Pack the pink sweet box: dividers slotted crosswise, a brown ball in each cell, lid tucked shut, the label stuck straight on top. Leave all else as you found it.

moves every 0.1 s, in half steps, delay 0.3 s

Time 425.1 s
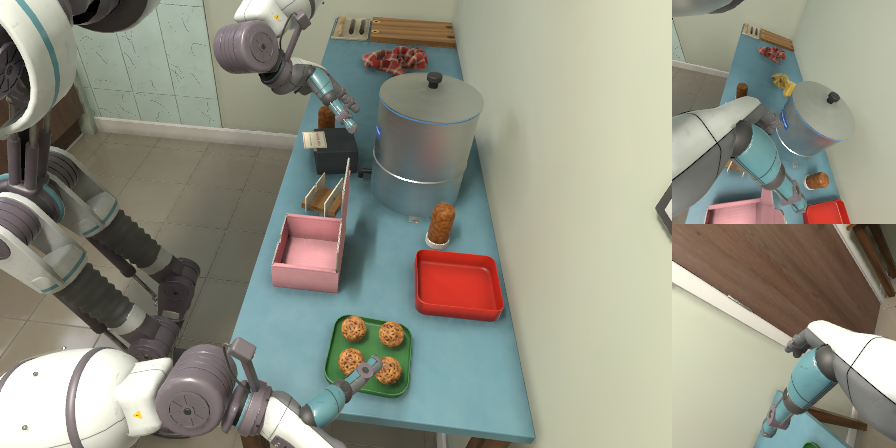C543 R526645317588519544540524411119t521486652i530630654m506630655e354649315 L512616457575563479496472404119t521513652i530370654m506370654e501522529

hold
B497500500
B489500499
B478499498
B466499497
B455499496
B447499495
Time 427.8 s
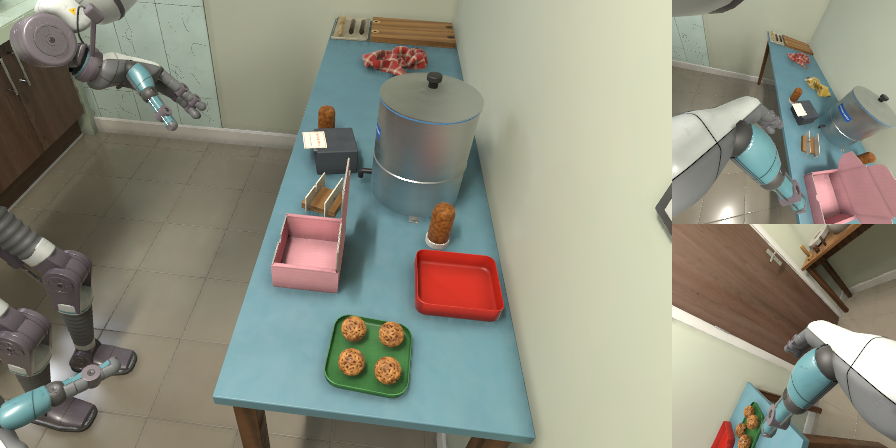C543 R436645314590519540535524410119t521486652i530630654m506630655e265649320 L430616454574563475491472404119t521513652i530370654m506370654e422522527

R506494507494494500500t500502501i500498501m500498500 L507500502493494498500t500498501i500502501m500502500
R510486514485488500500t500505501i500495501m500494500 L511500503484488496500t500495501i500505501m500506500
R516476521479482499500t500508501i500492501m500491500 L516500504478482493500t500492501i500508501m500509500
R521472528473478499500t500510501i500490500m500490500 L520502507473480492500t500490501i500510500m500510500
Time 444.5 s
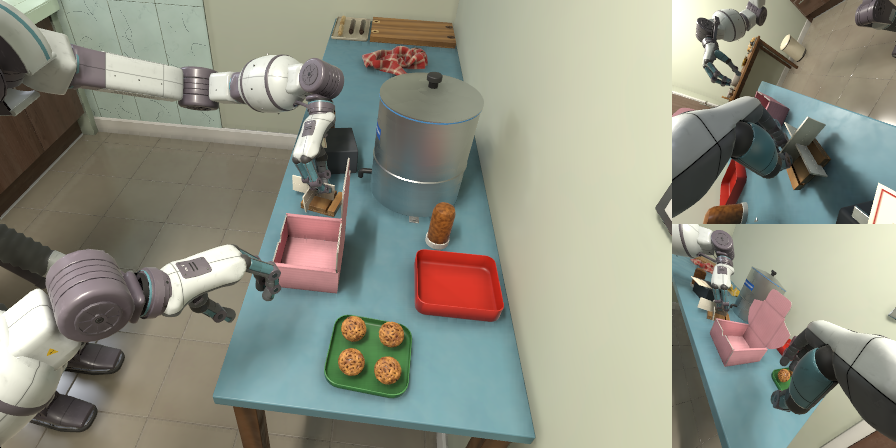C543 R469649366531593521577462552048t521524653i530592654m506593654e345652283 L499674474536591480545502589000t522453652i530433654m505435655e406659561

Lt500495499i500503499m500503499
Lt500499500i500501500m500501500
Lt500501500i500499500m500499500
hold
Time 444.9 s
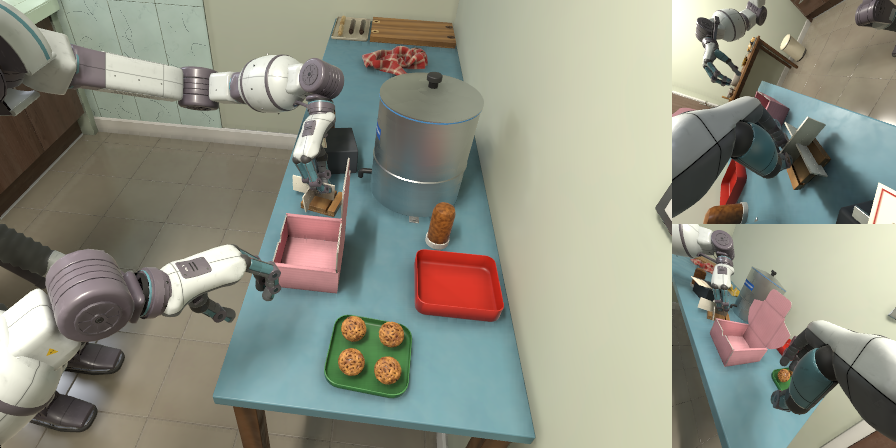C543 R469649366531593521577462552048t521524653i530592654m506593654e345652283 L499674474536591481545502590000t522453652i530433654m506435655e406659561

Lt500501500i500499500m500499500
Lt500501500i500499500m500499500
Lt500504500i500496500m500496500
Lt500508500i500492500m500490500
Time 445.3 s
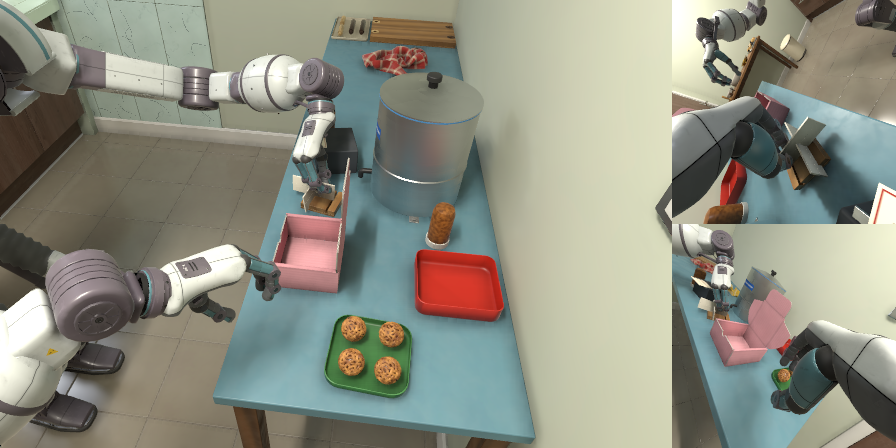C543 R469649366531593521577462552048t521524653i530592654m506593654e345652283 L499674474536591481545502590002t522455653i530432654m506434655e406659561

Lt500507500m500490499
Lt500504500
Lt500500501i500498500m500497500
Lt500499500
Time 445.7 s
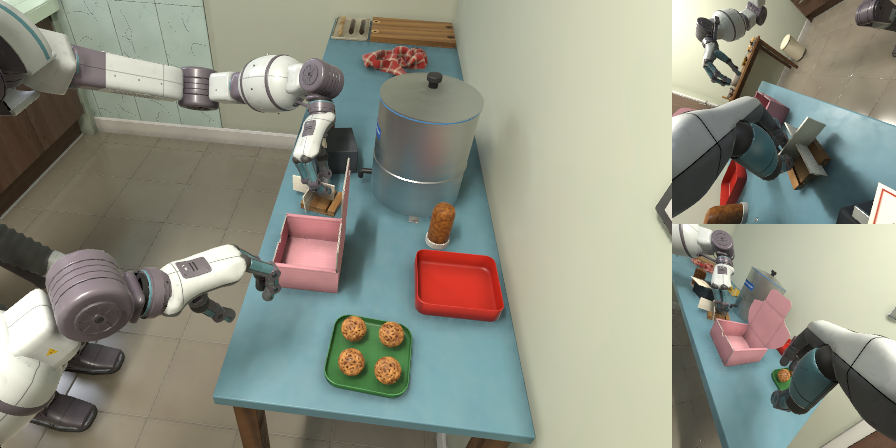C543 R469649366531593521577462552048t521524653i530592654m506593654e345652283 L499674474536591481545502590009t522458653i530428654m506430655e406659561

Lt500499500
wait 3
L500492500
L500466500
L500448502500494500500t500501500i500499500m500499500
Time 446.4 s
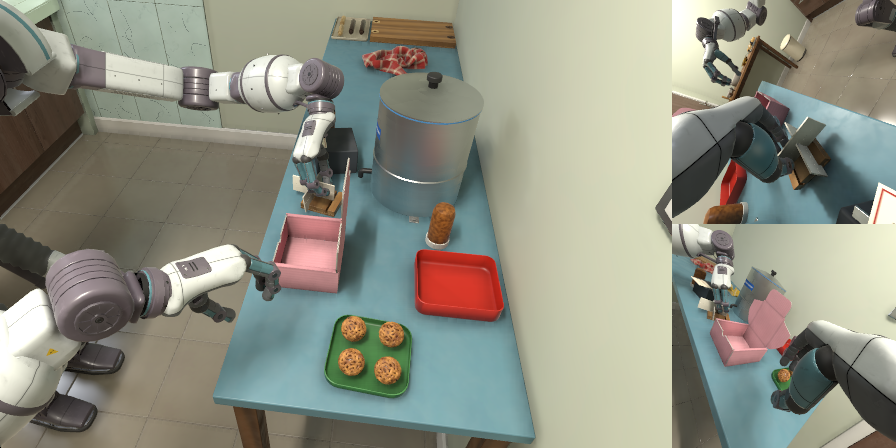C543 R469649366531593521577462552048t521524653i530592654m506593654e345652283 L499674474536591481545502590018t522461653i530423654m506423655e406659561

L499456502497482505500
L497478505496472507500
L498492507494466508500
L498498507494464508500e476502527
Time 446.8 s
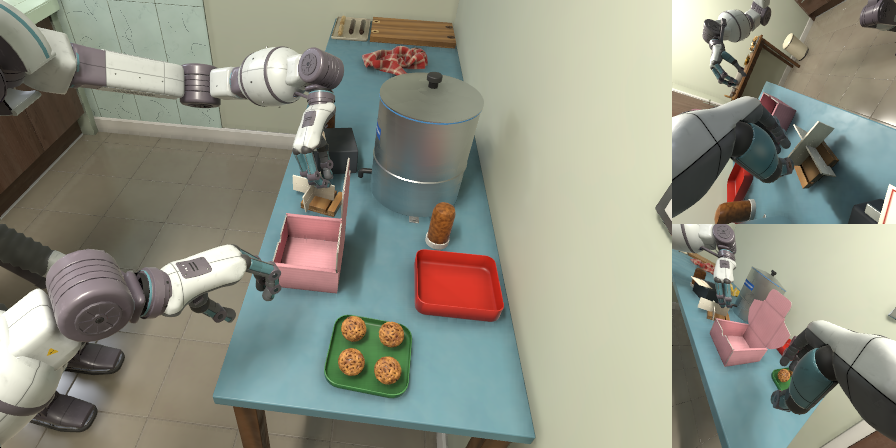C543 R469649366531593521577462552048t521524653i530592654m506593654e345652283 L499666474536592482539503592019t521462653i530423654m506422655e407656562

L498500507494464508500
L498498507494464508500
L496500507492464510500
L498500507492464510500
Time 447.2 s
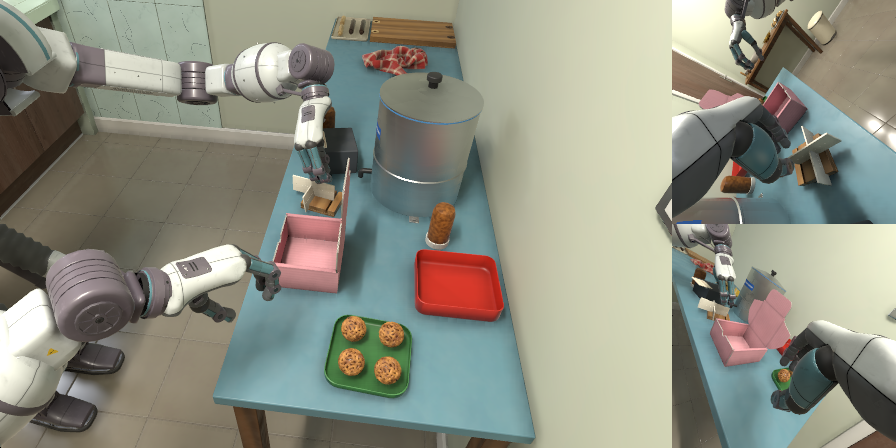C543 R469649366531593521577462552048t521524653i530592654m506593654e345652283 L498665476534593487517508598020t521462653i530422654m506422655e404656566

L498498509494466508500
L498500507494466508500
L498500507494464508500
L498500507494464508500
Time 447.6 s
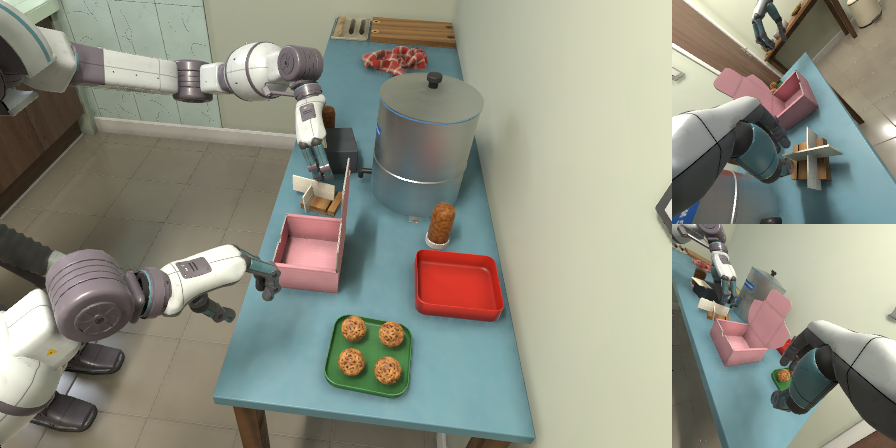C543 R469649366531593521577462552048t521524653i530592654m506593654e345652283 L498665477530595491489512599020t521462653i530422654m506422655e400657570

L498500507494464508500
L498500507494464508500
L498500507494464508500
L498500507494464508500
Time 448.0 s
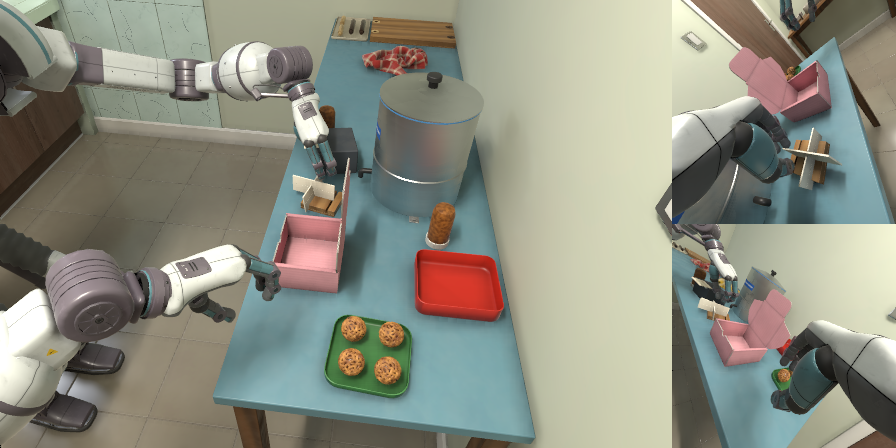C543 R469649366531593521577462552048t521524653i530592654m506593654e345652283 L497665479526596495463515592020t521462653i530422654m506422655e396658573

L498500509496464509500
L500500508496464509500
L500498506494464508500
L498500507494464508500e498500500
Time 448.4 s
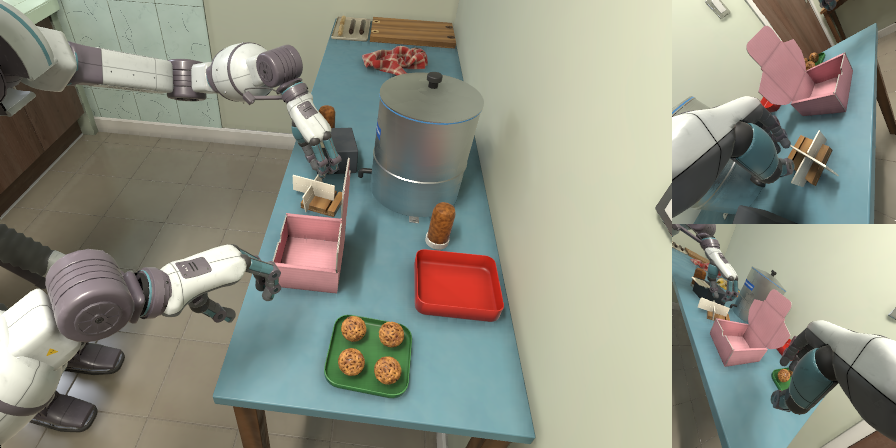C543 R469649366531593521577462552048t521524653i530592654m506593654e345652283 L496665481521598497439516578020t521462653i530422654m506422655e394659574

L498500507494464510500
L498498507494466510500
L500500506496468507500
L500500506497474505500
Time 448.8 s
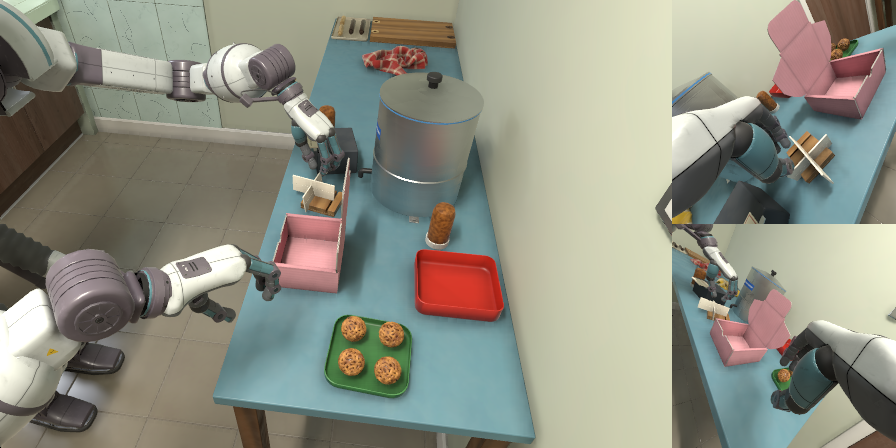C543 R469649366531593521577462552048t521524653i530592654m506593654e345652283 L496665483514599497417513555020t521462653i530422654m506422655e393659574

L499500504499482504500
L499500502499490502500
hold
hold
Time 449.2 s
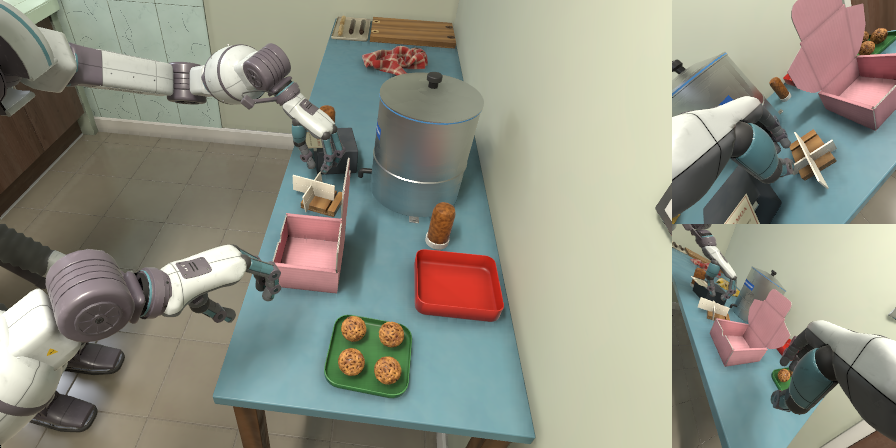C543 R469649366531593521577462552048t521524653i530592654m506593654e344652283 L495665484510599496408511538020t521462653i530422654m506422655e394660573

hold
L498516499
L495532495500498500500
L495538495
L498534499
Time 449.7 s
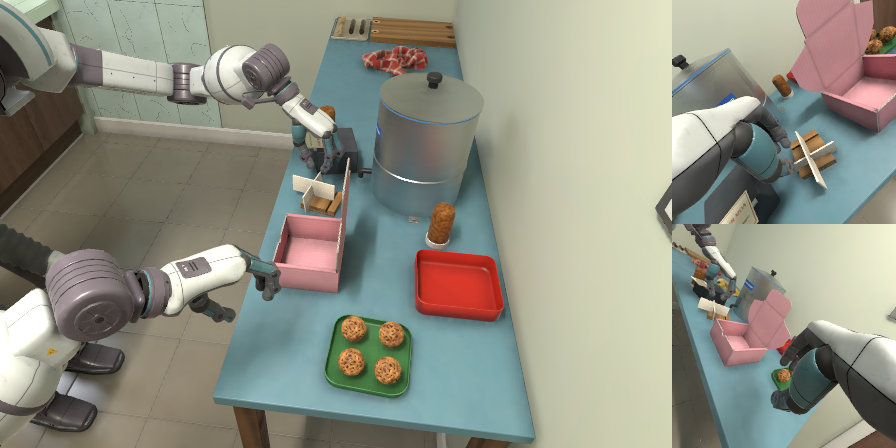C543 R469649366531593521577462552048t521524653i530592654m506593654e344652283 L495665484510599496407511536020t521462653i530422654m506422655e394661572

L500532500
L500528500
L500518500
hold
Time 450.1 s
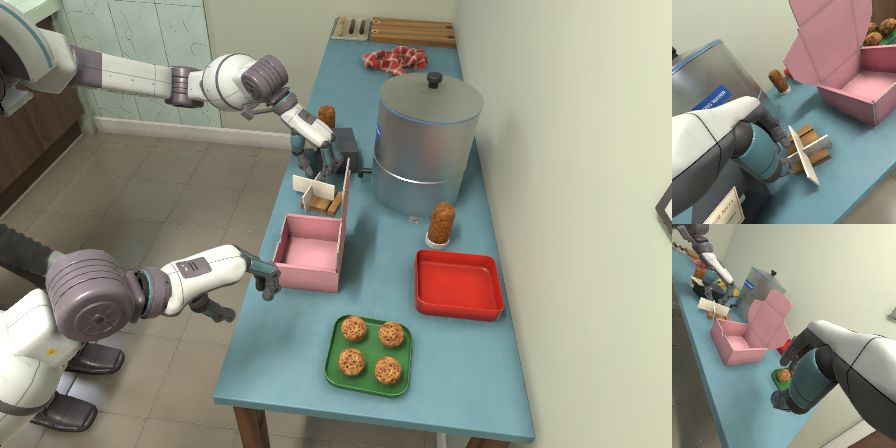C543 R469649366531593521577462552048t521524653i530592654m506593654e344652283 L495672483510599496407511535020t521462653i530422654m506422655e392664573

hold
Lt500499500m500502500
Lt500495500i500504500m500505500
Lm500505500
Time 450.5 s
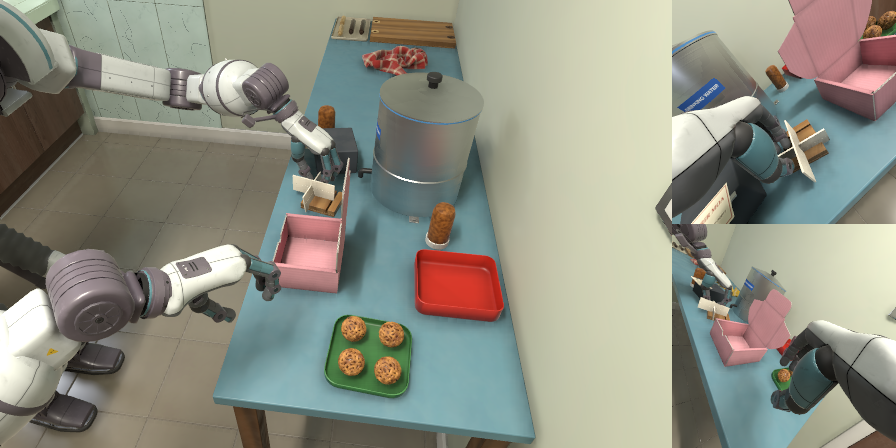C543 R469649366531593521577462552048t521524653i530592654m506593654e344652283 L495676483510599496407511535020t521462653i530422654m506422655e391665573

Lm500505500
Lt500496500i500504500m500505500
Lt500496500i500504500m500505500
Lt500496500i500504500m500505500
Lt500496500i500504500m500506500
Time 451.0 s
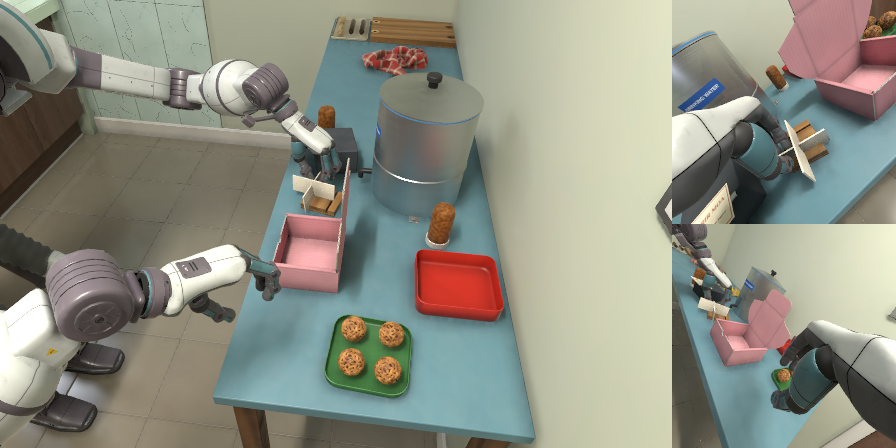C543 R469649366531593521577462552048t521524653i530592654m506593654e344652283 L495676483510599496407511535011t522458653i530426654m506427655e391665573

Lt500496500i500504500
Lt500501500i500504500m500500499
Lt500498500i499500500m500502499
Lt500495498i500501499m500503498
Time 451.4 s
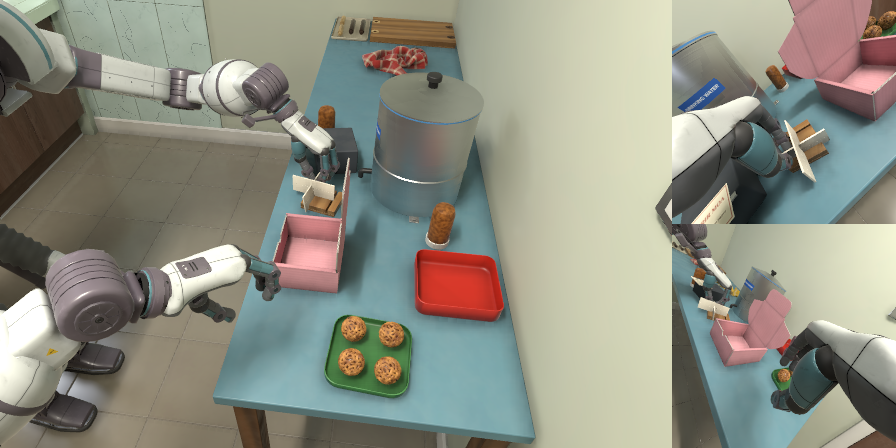C543 R469649366531593521577462552048t521524653i530592654m506593654e344652283 L495676483510599496407511535002t522454653i530431654m506433655e391665573

Lt500490497i500503498m500505498
Lt501489496i500505498
Lt501491497
hold
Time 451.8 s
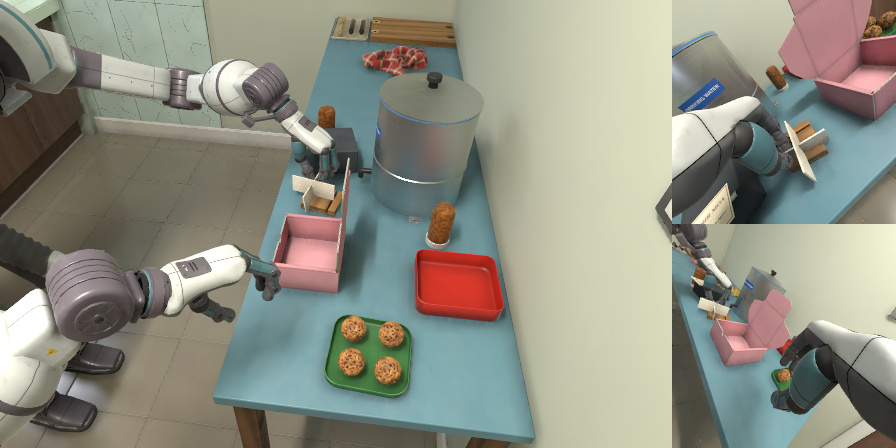C543 R469649366531593521577462552048t521524653i530592654m506593654e344652283 L495676483510599496407511535000t522453653i530432654m506434655e391665573

hold
L500486500
L500472500
L500462500
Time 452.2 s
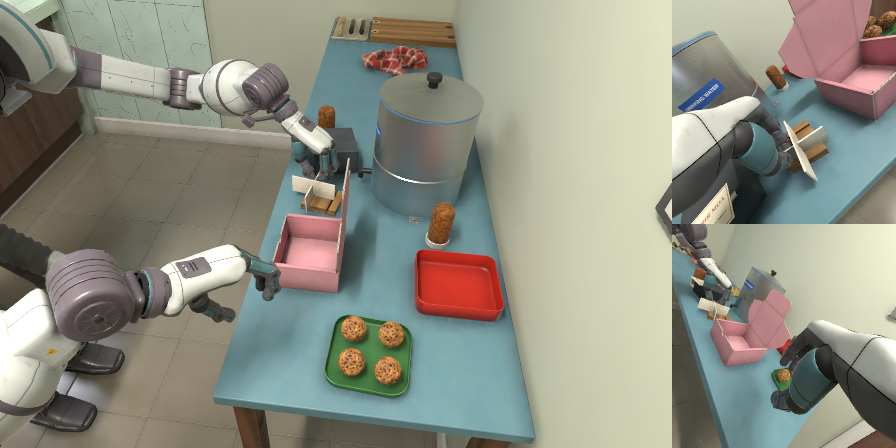C543 R469649366531593521577462552048t521524653i530592654m506593654e344652283 L495676483510599496407511535000t522452653i530432654m506434655e391665573

L499460496
L497448480500496500500
L494440460500494500500
L491450432502492501500e554490453
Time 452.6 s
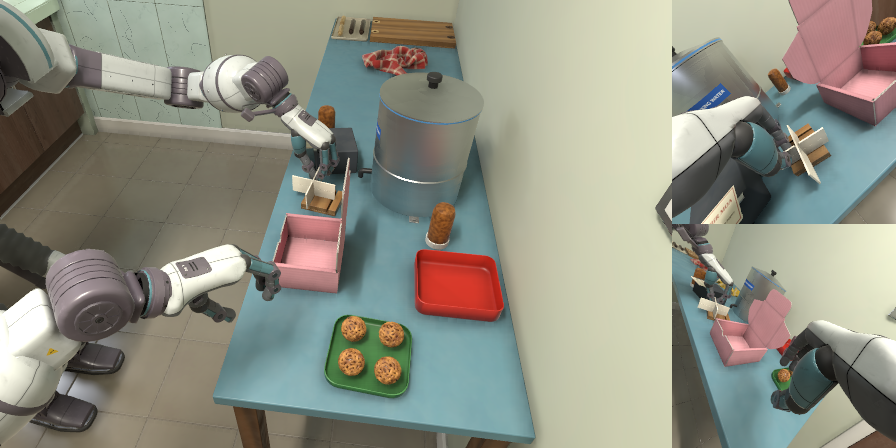C543 R469649366531593521577462552048t521524653i530592654m506593654e344652283 L494670483510599496407511535000t522452653i530432654m506434655e393663572

L487464410502488501500e560496437
L484476399500486500500
L484482399500486500500
L487488400500488500500
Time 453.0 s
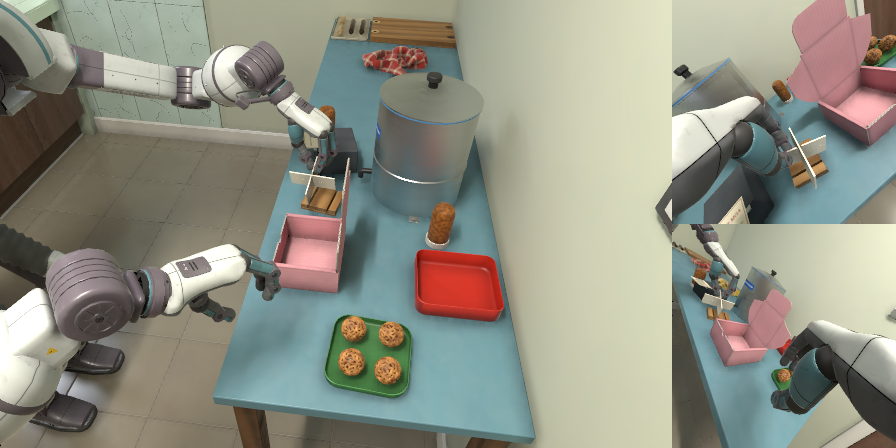C543 R469649366531593521577462552048t521524653i530592654m506593654e345652283 L493660476510599497406510531000t522452653i530432654m506434655e400661566

L491494399500488500500
L495504398500488500500t499492498i500506498e546504412
L498510402500488500500e540502415
L500510419500490500500
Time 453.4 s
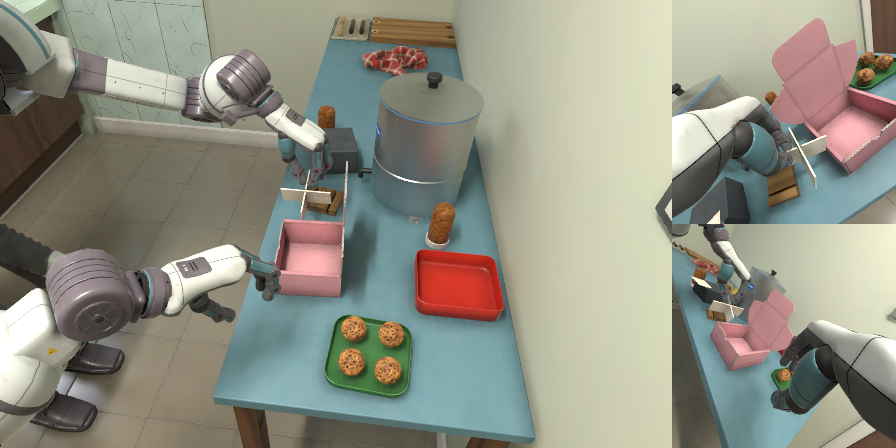C543 R469649366531593521577463552048t521524653i530592654m506593654e345652283 L490656454510599498403510522000t522452653i530432654m506434655e412662549

L502508442500494498500
L501506471
L500504492
L500502502500500500500
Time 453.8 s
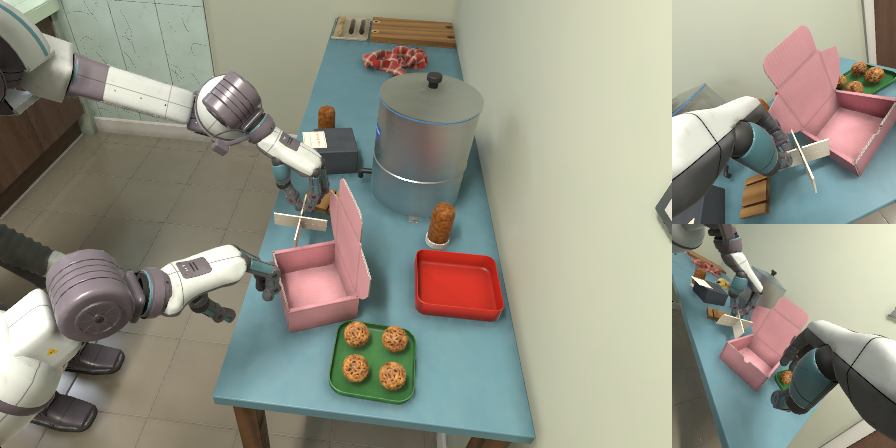C543 R469650366531593521577463552048t521524653i530592654m506593654e345652283 L490657434510600499401510513000t521452653i530433654m506433655e421663531

hold
Rt500502500i500499500m500499500 L500498500
Rt500505500i500496500m500495500 L493488506
R503502503500502500500t500509500i500492500m500492500 L487480514
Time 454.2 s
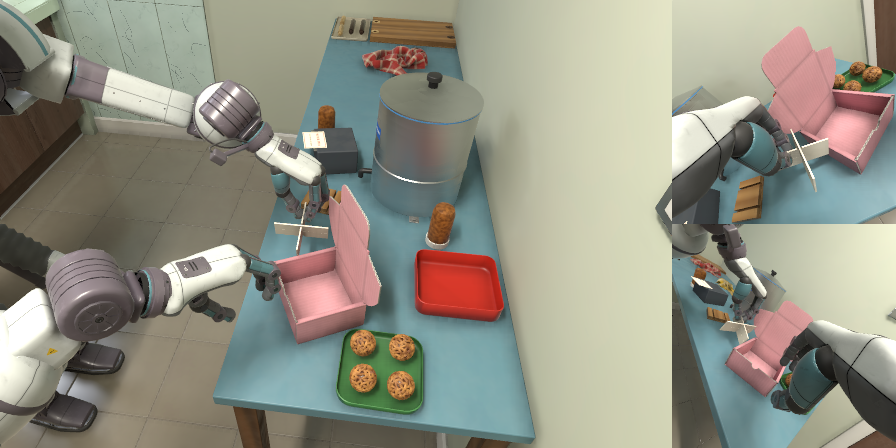C543 R469649366531593521577462552048t521524653i530592654m506593654e345652283 L490658430511599499401511512000t521452653i530433654m506433655e421664528

R517516516500508502500t500511500i500490500m500490500 L486478524496498499500
R536534534499514502500t500502500i500499500m500499500 L486482535491498498500
R552550551497522503500t501512497i500493498m500496499 L492490550485498498500
R560556559497526503500t499500500i500499500m500498500 L495496561481500497500
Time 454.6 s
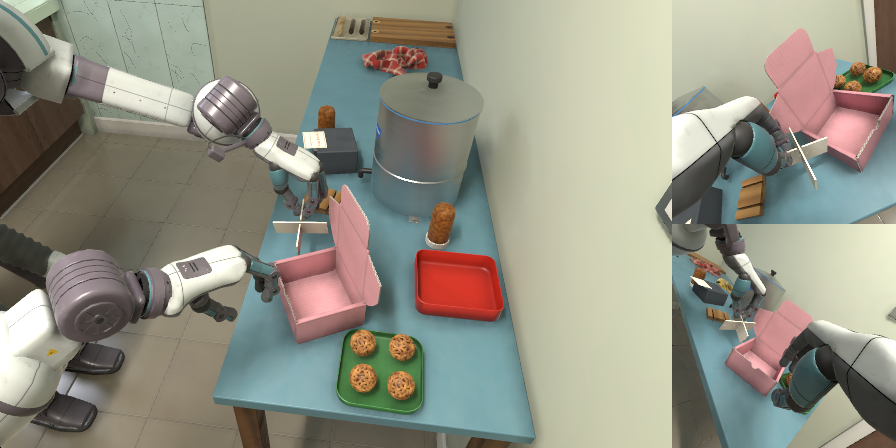C543 R469650366531593521577462551040t522528653i530589654m506588654e345653283 L488656432511599499401511512000t521452653i530433654m506434655e421663529

R553548553499522502500t500502500i500497500m500496500 L495498567477500498500e447524575
R537534540499516502500i500499501m500497500 L492498566477498498500
R518518520498510500500i500501500m499500500 L494496557481498497500
R506508507t501512497i500493498m500497499 L494498543485498498500
